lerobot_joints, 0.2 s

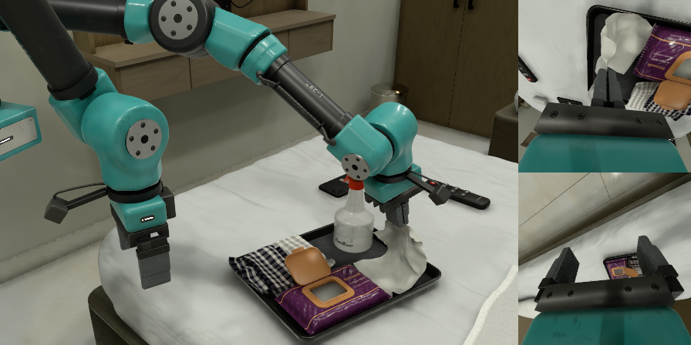R joints -21 60 111 -50 25 17, 573 0 734, 0 0 -100, -80 60 0, 94. L joints 12 83 42 -41 48 157, 841 412 639, 13 21 -97, -58 -78 -24, 2. Camera 999 -498 1170, -40 81 -44, 90 43 -2
{"right_j1.pos": -21.3, "right_j2.pos": 60.0, "right_j3.pos": 111.2, "right_j4.pos": -50.0, "right_j5.pos": 24.6, "right_j6.pos": 16.6, "right_grip.pos": 100, "left_j1.pos": 11.6, "left_j2.pos": 82.8, "left_j3.pos": 41.8, "left_j4.pos": -41.3, "left_j5.pos": 48.1, "left_j6.pos": 157.1, "left_grip.pos": 2}

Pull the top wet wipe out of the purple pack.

{"right_j1.pos": -21.3, "right_j2.pos": 60.0, "right_j3.pos": 111.2, "right_j4.pos": -50.0, "right_j5.pos": 24.6, "right_j6.pos": 16.6, "right_grip.pos": 100, "left_j1.pos": 11.2, "left_j2.pos": 80.8, "left_j3.pos": 40.3, "left_j4.pos": -41.2, "left_j5.pos": 50.4, "left_j6.pos": 156.2, "left_grip.pos": 2}
